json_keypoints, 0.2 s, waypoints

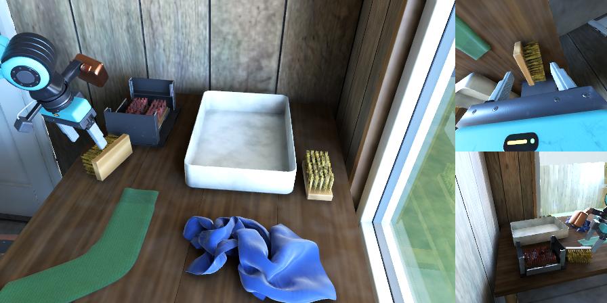R 415 -105 101, 31 9 -95, -49 87 -7, 76. Base. Camera 264 -859 587, 48 65 -59, 81 -58 3
{"arm": {"points": [378.4, -116.7, 214.6, 438.6, -146.9, 104.4, 391.7, -63.9, 97.5]}, "base": [0.0, 0.0, 0.000]}

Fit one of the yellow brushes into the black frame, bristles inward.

{"arm": {"points": [393.7, -114.1, 194.0, 455.1, -141.7, 83.8, 404.6, -60.8, 76.9]}, "base": [0.0, -0.2, 0.000]}
